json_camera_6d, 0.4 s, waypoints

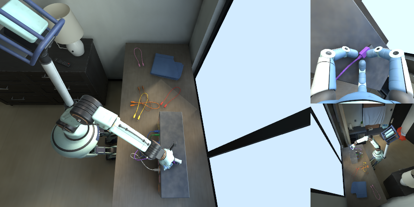R 112 350 906, 51 51 69, 18 72 -67, 23, tips 0 -20 132, 17 10 132, -17 10 132. Base. Camera 1208, 5 -45 -89
{"arm": {"position": [0.112, 0.350, 0.906], "rotation": [0.840, -0.467, -0.275, 0.182, 0.721, -0.669], "gripper": 0.023, "thumb": [0.000, -0.020, 0.132], "index": [0.017, 0.010, 0.132], "middle": [-0.017, 0.010, 0.132]}, "base": [0.000, 0.000, 0.000]}

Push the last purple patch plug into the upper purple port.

{"arm": {"position": [0.113, 0.353, 0.912], "rotation": [0.839, -0.468, -0.277, 0.181, 0.721, -0.669], "gripper": 0.014, "thumb": [0.000, -0.014, 0.133], "index": [0.013, 0.008, 0.132], "middle": [-0.012, 0.007, 0.132]}, "base": [0.000, 0.000, 0.000]}
